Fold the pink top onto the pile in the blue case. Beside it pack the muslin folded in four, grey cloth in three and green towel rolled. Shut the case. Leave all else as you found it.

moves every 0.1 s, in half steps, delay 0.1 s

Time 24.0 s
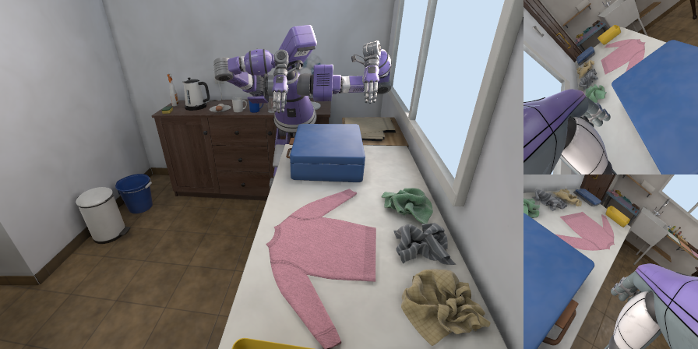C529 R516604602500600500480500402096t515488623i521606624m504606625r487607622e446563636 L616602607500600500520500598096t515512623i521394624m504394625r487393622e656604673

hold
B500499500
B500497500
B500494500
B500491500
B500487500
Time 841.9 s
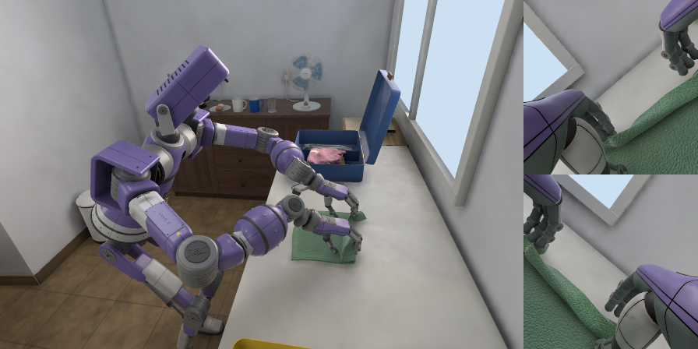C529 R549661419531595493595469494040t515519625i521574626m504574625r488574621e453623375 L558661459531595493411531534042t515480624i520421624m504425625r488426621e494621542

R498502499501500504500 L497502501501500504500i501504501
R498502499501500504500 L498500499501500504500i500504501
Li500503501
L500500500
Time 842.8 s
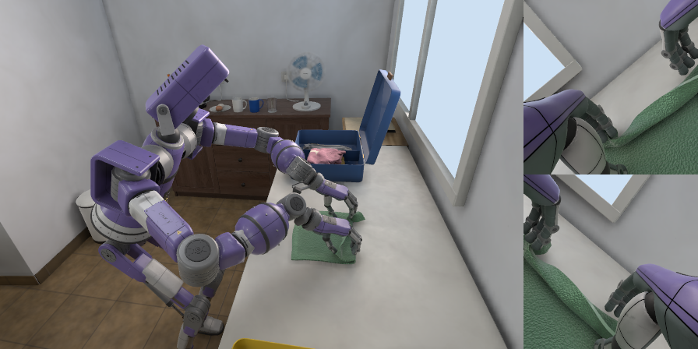C529 R549659420526596494596473494034t515522625i521571626m504572625r488572621e454620375 L557659460526596494410527534034t515478624i521428626m504429625r488428621e495619542

R469466505503500516500t500505499i500496499m500498499r500496500 L470466508503500516500t501486497i500508498m500503499r500506500
R455476509503500516500t500498500i500501500m500498500r500499500 L457474510503500516500t500498500i500502500m500501500r500502500
R448484511503500516500i500501500 L448484511504500514500t499503500i500499500r500498500
R443492514504500514500 L442494511504500514500
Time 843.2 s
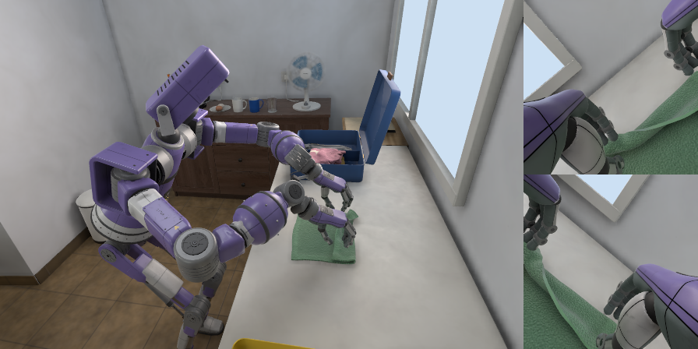C529 R541653421516599496598483493028t515526624i521568625m504569625r488569621e453616372 L550653461516599496408516535023t516471623i521433625m504431625r488433621e496614544

R444496512502500513500 L444496512502500513500
R443502514502500513500 L441500513502500513500e495494515
R441504513503500511500 L441502513503500511500e495494517
R441506513503500511500 L441506513503500511500e495496515
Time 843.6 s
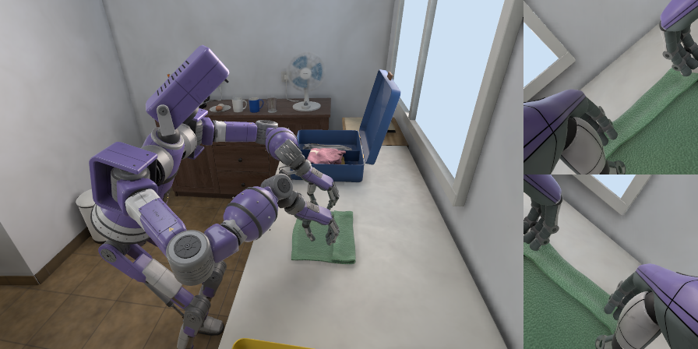C529 R529652424508600498599492493030t515524624i521569625m504569625r488570621e450615369 L537652464507600498406507535030t515476624i521431625m504431625r488430621e494614548

R444510512503500511500 L444510512503500511500
R455510511501500509500 L455510511503500509500
R466508508500500506500 L466508508502500507500
R482504503501500504500 L482506503
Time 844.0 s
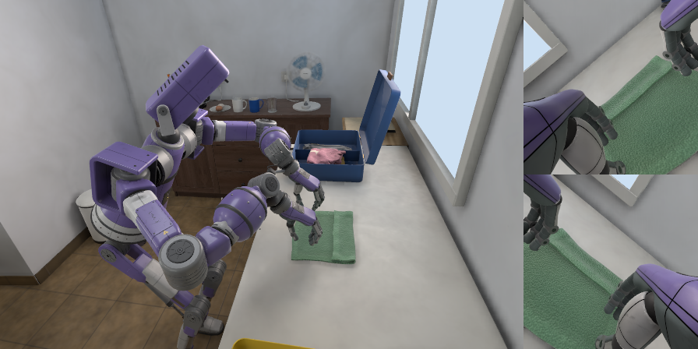C529 R519654426502600500600498493030t515524624i521569625m504569625r488570621e448616368 L527654466501600500406501535030t515476624i521431625m504431625r488430621e493614550

hold
hold
L500500500
R502500501
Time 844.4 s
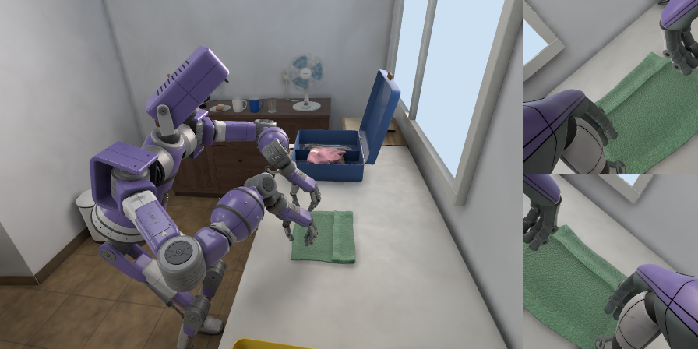C529 R516654426500600500600500493030t515524624i521569625m504569625r488570621e447616367 L525654467500600500406500535030t515476624i521431625m504431625r488430621e493614550

R509502499e504492501 L507500498
R518502497 L516502495
R522504496501500498500 L523502495499500497500
R522506496499500496500 L523504495499500496500
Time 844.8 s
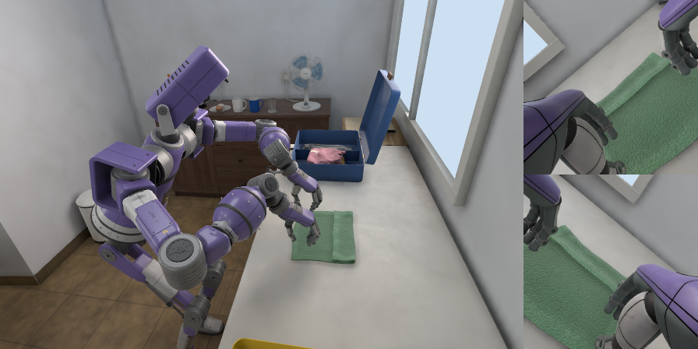C529 R519655426500600500600500493030t515524624i521569625m504569625r488570621e448615368 L527655466500600500406500535030t515476624i521431625m504431625r488430621e493614550

R521504494497500495500 L523504495499500496500
R521502494497500495500 L523504495499500496500
R522504496500500494500 L522504496498500493500
R522504496500500494500 L522504496498500493500
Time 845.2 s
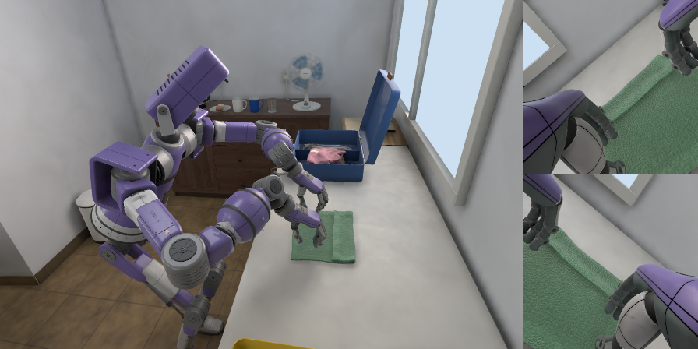C529 R524656425504600499600496493030t515524624i521569625m504569625r488570621e449616369 L533655465504600499406504535030t515476624i521431625m504431625r488430621e494615548

R522504496500500494500 L520504496499500496500
R523504495499500496500 L521504494499500496500
R521504494497500495500 L521504494497500495500
R523502495498500493500 L522504496498500493500
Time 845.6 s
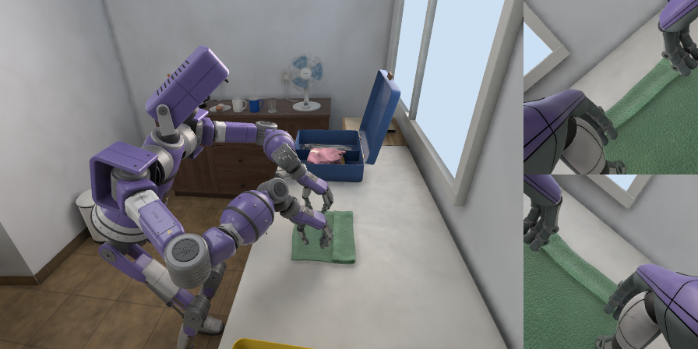C529 R529656424508600498599492493030t515524624i521569625m504569625r488570621e450617370 L537656464507600498406507535030t515476624i521431625m504431625r488430621e494616547

R522504496500500494500 L522504496
R522504496499500496500 L523504495499500496500e504496495
R520504496499500496500 L523504495500500494500
R520504496498500493500 L520504496498500493500
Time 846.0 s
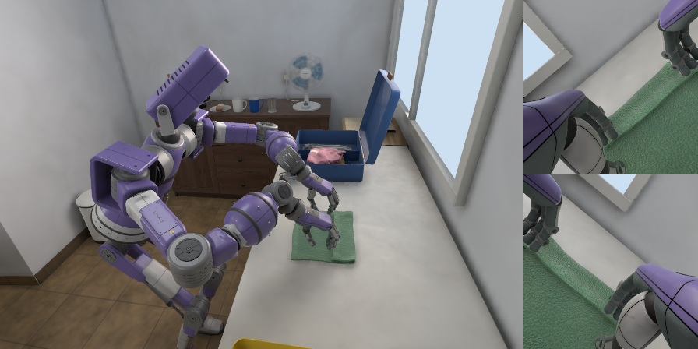C529 R533657423511599498599489493030t515524624i521569625m504569625r488570621e451618371 L542657463511599498407511535030t515476624i521431625m504431625r488430621e494616546

R516510495 L516508497
R511516497 L509516497499500497500
R507518498501500498500 L509520499
R507518498e499502502 L509520499499500497500
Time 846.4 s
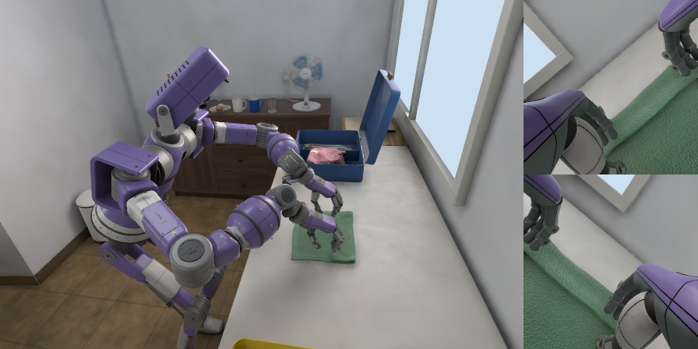C529 R536660422514599497599486493030t515524624i521569625m504569625r488570621e451620372 L545660462513599497407514535030t515476624i521431625m504431625r488430621e494618545

R509518499499500497500 L507518498
R509518499 L507518498501500498500
R504514499 L504512499
hold
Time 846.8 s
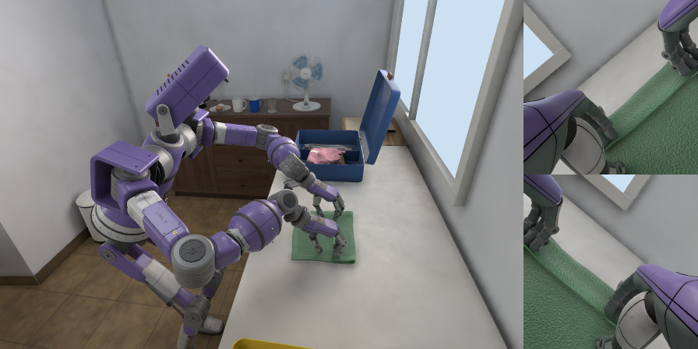C529 R538663422515599496599485493030t515524624i521569625m504569625r488570621e452621373 L546663462514599497407515535030t515476624i521431625m504431625r488430621e494619545

hold
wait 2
R503500499t500493500i500506500m500506500r500506500 L504502501t500506500i500493500m500493500r500493500
R505498497501500503500t500486500i500512500m500512500r500512500 L506502500499500502500t500512500i500488500m500488500r500488500
R507498498t500483500i500512500m500512500r500512500 L509502499t500512500i500488500m500488500r500488500
